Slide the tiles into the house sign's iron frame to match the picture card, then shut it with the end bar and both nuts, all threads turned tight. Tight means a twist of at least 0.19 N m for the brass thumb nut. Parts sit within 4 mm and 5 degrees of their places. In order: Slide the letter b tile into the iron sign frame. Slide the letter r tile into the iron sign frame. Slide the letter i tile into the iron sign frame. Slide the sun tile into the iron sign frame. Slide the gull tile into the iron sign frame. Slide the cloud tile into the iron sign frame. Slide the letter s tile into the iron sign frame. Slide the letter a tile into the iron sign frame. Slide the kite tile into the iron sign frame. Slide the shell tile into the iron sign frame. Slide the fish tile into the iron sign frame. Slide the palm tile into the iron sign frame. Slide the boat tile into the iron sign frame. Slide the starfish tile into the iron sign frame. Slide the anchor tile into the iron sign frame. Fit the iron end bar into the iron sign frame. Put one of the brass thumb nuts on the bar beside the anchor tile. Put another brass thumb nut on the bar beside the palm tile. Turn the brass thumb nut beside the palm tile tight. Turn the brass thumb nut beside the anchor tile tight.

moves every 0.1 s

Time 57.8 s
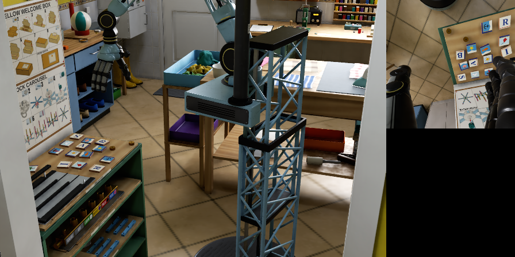C523 R407669771500600500441500419152t500408676i530590678m500590678r470590678e493522764

hold
B505500500
B518500500
B532500500
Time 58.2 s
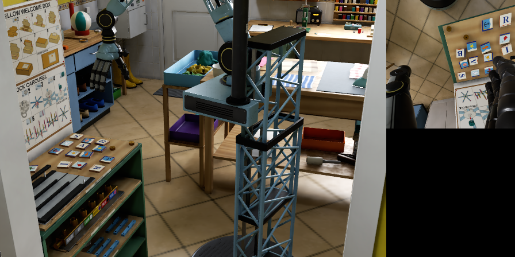C523 R404669774500600500441500419152t500408676i530590678m500590678r470590678e490522766

B537500500
B531500500
B516500500
hold
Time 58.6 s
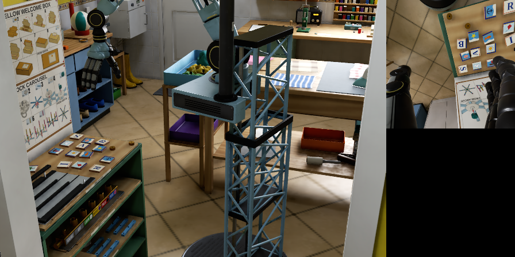C523 R395670781500600500441500419152t500408676i530590678m500590678r470590678e480522773

hold
Ri500502499r500502499
Ri500510495r500510495
Ri500520490r500520490
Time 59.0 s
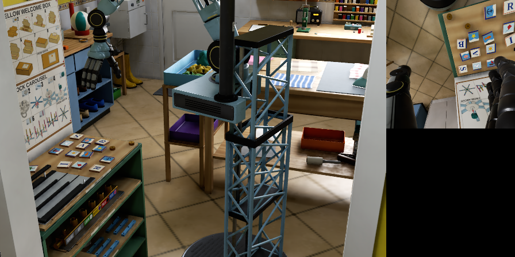C523 R395669781500600500441500419152t500408676i530595676m500590678r470595676e480522773

Ri500523487r500523487
Ri500525484r500525484
Ri500516489r500516489
Ri500511491r500511491
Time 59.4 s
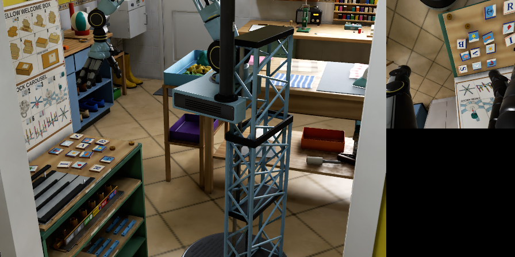C523 R395669780500600500441500419152t500407676i530622660m500590678r470622660e481522773

Ri500504496r500504496
hold
R498500495499504499500
R494500485497512497500
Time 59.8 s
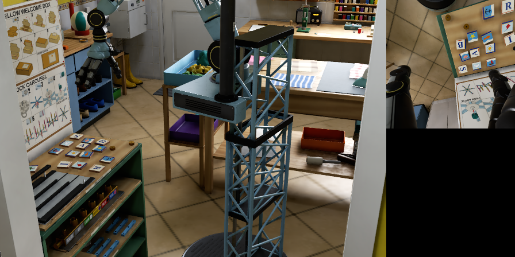C523 R395669779501600499437500422152t500407676i530624657m500590678r470624657e480523773

R489500473494523494500
R485500460491534492500
R483501452488540493500
R482501449486542494500
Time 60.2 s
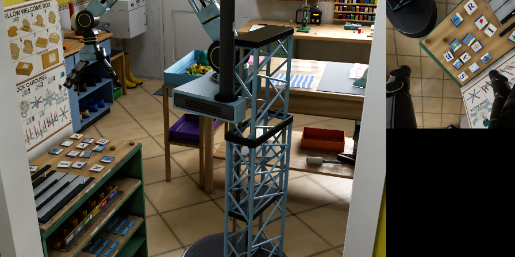C523 R388669761506598483407500463152t500407676i530624657m500590678r470624657e473526771

R483500450485543496500
R483500450485543499500
R486500454486539501500
R490500463488531502500
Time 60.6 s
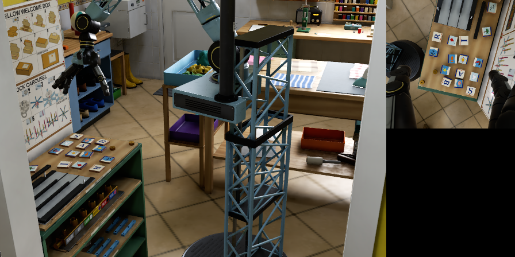C523 R381669740493593464402500521152t500407676i530625657m500590678r470624657e471526769

R493500477492521503500
hold
R500500498
R500500500499500501500
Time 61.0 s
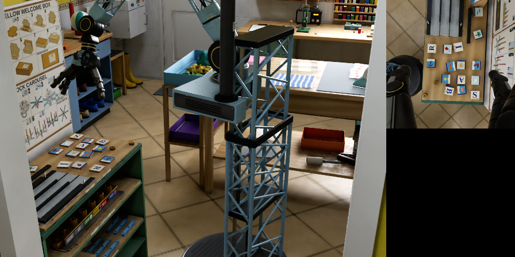C523 R380669736486591461406500534152t500407676i530625657m500590678r470624657e472525768

hold
hold
R498499495500505500500t500503500m500497500
R494499488501511500500t500507500m500494500
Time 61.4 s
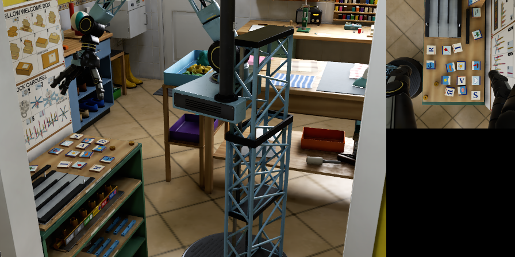C523 R379669735484591461408500539152t500409676i530625657m500588678r470624657e472525768

R490499480502518499500t500509500m500491500
R487499475502522499500t500510500m500490500
R487499475502522499500t500510500m500489500
R488499478501520500500t500509500m500489500e499495472
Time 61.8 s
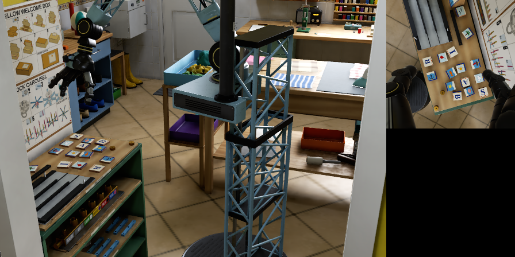C523 R374669725475592470423500564131t500421677i530625657m500575679r470624657e471523757

R489498479501519500500t500507499m500490499e499496472
R490499481502517499500t500506499m500489499
R491499481502516499500t500506500m500489500
R491499482501515500500t500507500m500489500
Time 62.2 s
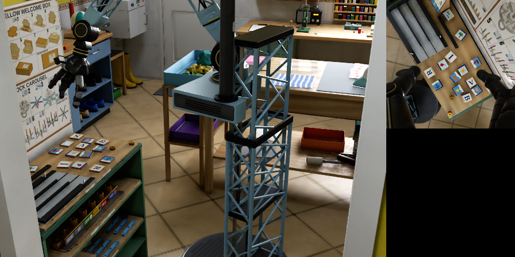C523 R369669717470593478442500582111t500428676i530625657m500563678r470624657e470521744

R491499484501515500500t500508500m500489500e498499471
R491499484501515499500t500509500m500488500e497501473
R491500483501514499500t500509500m500488499e497502474
R491500484501514499500t500509500m500488494e497502474
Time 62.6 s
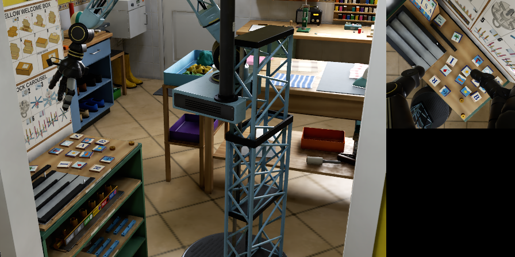C523 R365669711467593485461501592089t500437676i530625657m500549677r470624657e469522733

R492499484501514499500t500509500m500488489e498502470
R492499484501515499500t500509500m500489485e498503466
R491500483501515499500t500509500m500496493e498505464
R491500483501515499500t500509499m500497493
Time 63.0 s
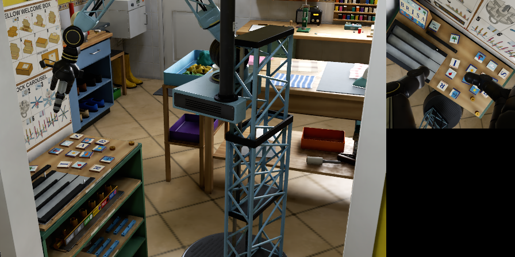C523 R361669704467594493482501598067t500446676i530625657m500537664r470624657e468523720

R490499483501515499500t500510494
R490500482501516499500t500511489
R489500480501517499500t500511485
R489500479501518499500t500510492i500499501m500496498r500500501
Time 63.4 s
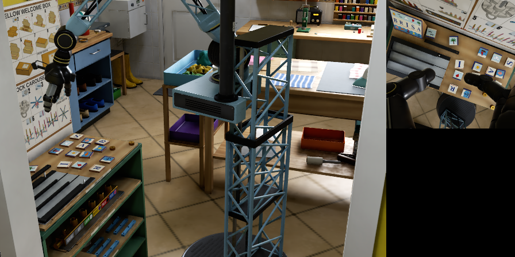C523 R357669696468595502507500600052t500460665i530625657m500535661r470625657e467527705

R487500476500522499500t500498500i500501500m500500499
R484500472500525498500t500499499
R482500469500527498500t500501496m500500501
R481500468500529498500t500504499i500497503m500493498r500499501
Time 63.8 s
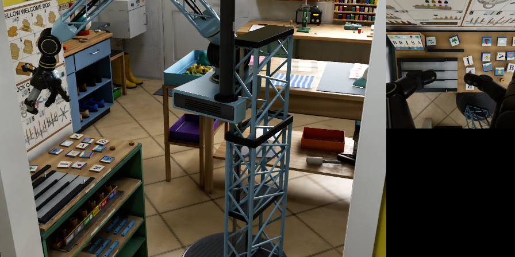C523 R350669685474596512543500590049t500462661i530624658m500534660r470623659e465536686

R482500469499528498500t500500499i500501499m500500501r500502498
R483500471499526499500t500500498
R485500477499522499500i500502498m500504501r500502498
R489500483499516499500r500503497
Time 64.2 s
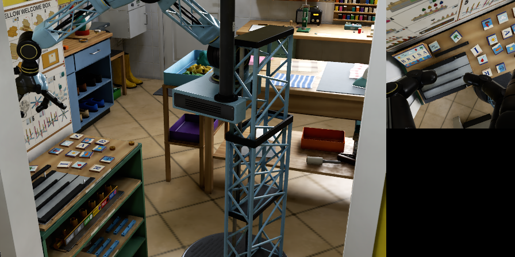C523 R344668673482596519573500569048t500463659i530623658m500534660r470622659e460549671

R494500491500509500500t500500499i500502498r500503497
hold
hold
R501500501499500500500
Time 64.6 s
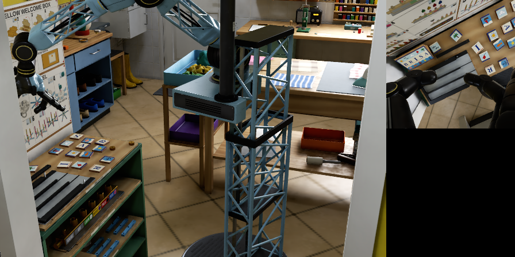C523 R343669672483596520576500565048t500463659i530623659m500534660r470622659e459553668

R500500500
hold
R503499505500495500500
R506499513500488499500
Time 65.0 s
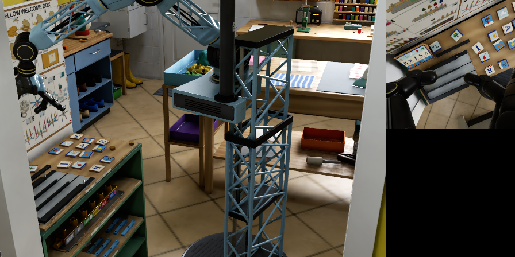C523 R343669673482597519573500569048t500463659i530623659m500534660r470622659e459552669

R510499523499478499500
R514500531499470498500
R517502535499466497500
R517504535500465497500
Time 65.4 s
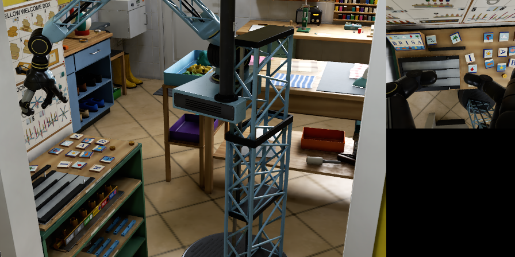C523 R349669686479597510536499593048t500463659i530623659m500534660r470622659e460540684

R516506534500465497500
R516508533500467497500
R515508533500468497500
R515510532500468497500
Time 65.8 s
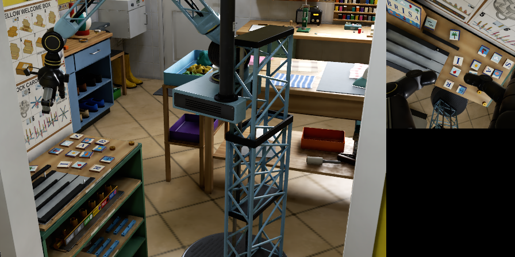C523 R355673699480598500487497599048t500463659i530623659m500534660r470622659e459533703

R515512532501468497500
R515514533501468497500
R515516533501467497500
R515517533502466498500
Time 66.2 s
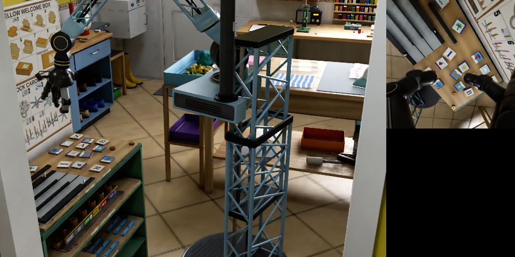C523 R362679713485599494442496581048t500463659i530623659m500534660r470622659e456531721

R516520535502464498500
R517523536502463498500
R518527539503462498500
R518530539503460499500
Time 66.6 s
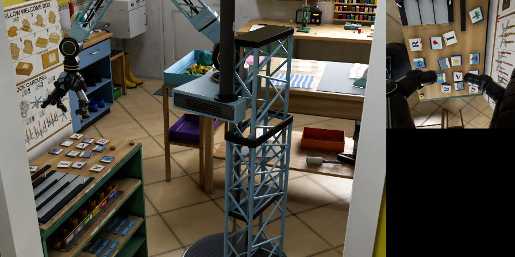C523 R369690728491599492408495538048t500463659i530623659m500534660r470622659e452533739

R519533539503460500500
R518534539503460500500
R519536539503460501500
R519539539503460501500
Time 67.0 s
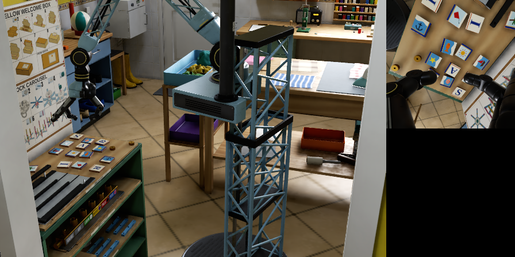C523 R377705744495600493403494479048t500463659i530623659m500534660r470622659e448540757

R519542539503460502500
R519544539502460502500
R518544537502462502500
R516542535502465503500
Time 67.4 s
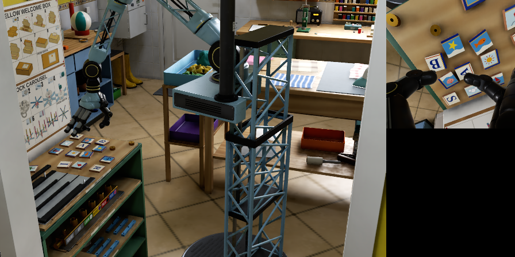C523 R385723761496600493431493428048t500463659i530623659m500534660r470622659e443552775

R513535527501472502500
R510526519501480502500
R506514511501489501500
R503505504
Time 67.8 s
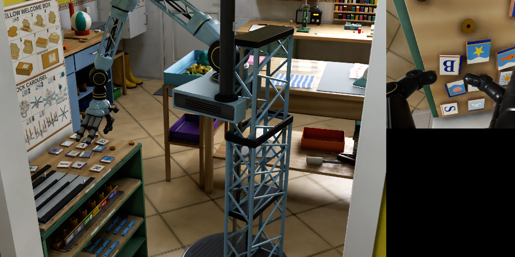C523 R388733768496600493452492413048t500463659i530623659m500534660r470622659e441560785

hold
hold
hold
R499507499
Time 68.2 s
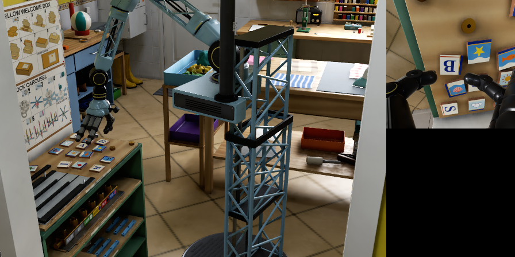C523 R388733768496600493451492413048t500463659i530623659m500534660r470622659e441560785

R499514499
R499517499
R500514500
R501511500
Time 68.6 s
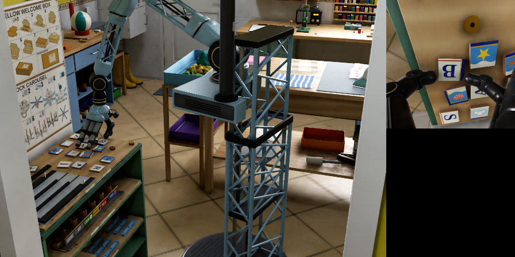C523 R388739767496600493451492413048t500463659i530623659m500534660r470622659e438565784

R501508500t500501499i500502498m500498500r500502498
Rt500505499m500495500
R500501500
Rm500499500r500503497
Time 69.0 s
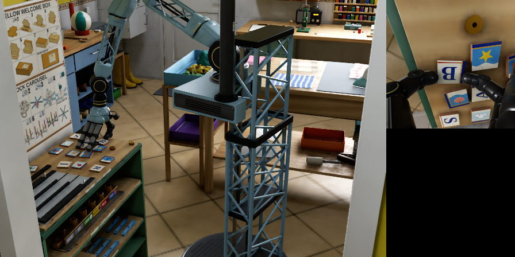C523 R388741767496600493451492413042t500466658i530622660m500531660r470621660e436566784

Rt500502500m500501500
Rt500502500i500501499m500497499r500502498
Ri500499500m500496499r500500499
R500496499i500498501r500499501
R500491500i500499501
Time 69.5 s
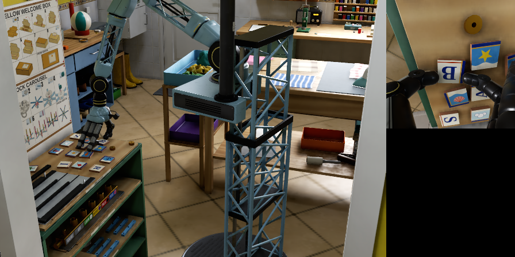C523 R388740767496600493451492413041t500467658i530616664m500531660r470618663e437566784

R500485500i500501499r500501499
R500482499500499500500t500502499
R498486490
R496492478500499500500i500498501r500498502
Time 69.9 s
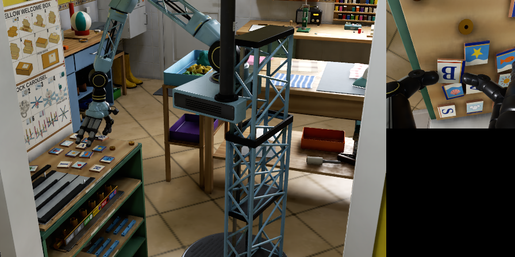C523 R388734765496600493452492413041t500467658i530618663m500531660r470619662e440561783

R491495463500498500500i500496503r500496503
R489494453500497500500
R488494445500497500500i500497502r500499500
R487495442500497500500r500499500
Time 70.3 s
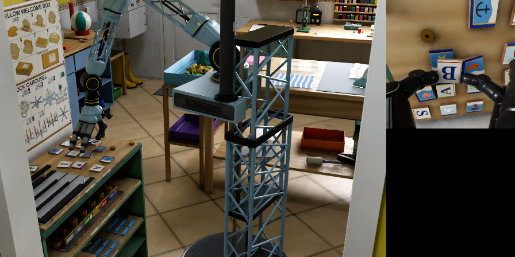C523 R383732744496600493455492411041t500467658i530614666m500531660r470615665e435560770

R487496441500496500500r500498501
R487497441500496500500
R488498441500497500500
R487499440499497500500
